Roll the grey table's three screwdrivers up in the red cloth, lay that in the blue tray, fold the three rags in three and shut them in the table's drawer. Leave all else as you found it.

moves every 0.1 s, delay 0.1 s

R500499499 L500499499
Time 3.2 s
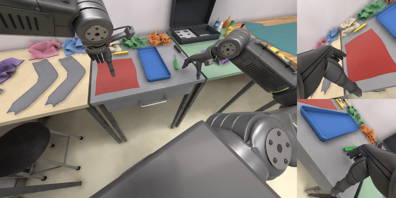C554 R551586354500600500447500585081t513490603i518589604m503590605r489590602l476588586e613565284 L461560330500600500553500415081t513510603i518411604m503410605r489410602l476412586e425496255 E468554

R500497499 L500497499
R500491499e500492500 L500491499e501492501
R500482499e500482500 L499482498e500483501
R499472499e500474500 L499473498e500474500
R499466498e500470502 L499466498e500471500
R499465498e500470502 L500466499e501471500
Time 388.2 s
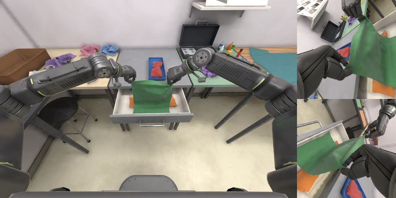C549 R530593359500593538401504489000t512534603i515545604m505538552r491536547l482535543e601556293 L475590359500596528424518437000t513466603i514453604m505462553r491464547l482465543e396557292 E500549

R501512480e510501491 L500513480
R501516480 L500516481
R500518481 L500518481
R500520481 L500519480
R500520481 L500519480
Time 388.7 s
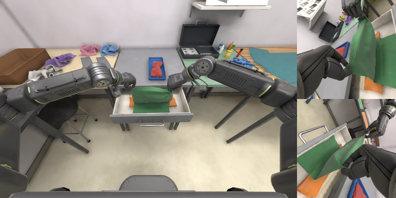C549 R530599352500593538401504489000t512534603i515546604m505538552r491536547l482535543e605557289 L476595351500596528424518437000t513466603i514453604m505462553r491464547l482465543e393559288 E500549

R500519480 L500519480
R501518480 L500518480
R500517480 L500518481
R501517481 L500517481
R500516482 L500517481e497505494
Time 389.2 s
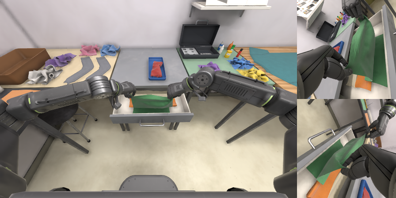C549 R530607344500593538401504489000t512534603i515546604m505538552r491536547l482535543e609560285 L476603344500596528424518437000t513466603i514453604m505462553r491464547l482465543e390563285 E500549

R500516482 L500516482e497505494
R500515483 L500515483
R500514484 L500514484
R500513486 L500513486
R500508490 L500508490
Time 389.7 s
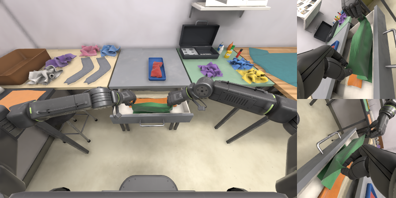C549 R530614338500593538401504489000t512534603i515546604m505538552r491536547l482535543e611562282 L476610337500596528424518437000t513466603i514453604m505462553r491464547l482465543e389567283 E500549

hold
hold
L500500499
hold
hold
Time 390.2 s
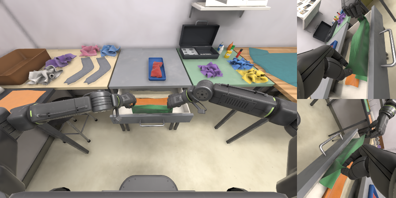C549 R530615336500593538401504489000t512534603i515545604m505538552r491536547l482535543e612563281 L476612335500596528424518437000t513466603i514453604m505462553r491464547l482465543e388568282 E500549

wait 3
R500506499 L500505499
R500512500 L500511499
R500516501 L500516500
R501517502 L499518501
R500517503 L499518502
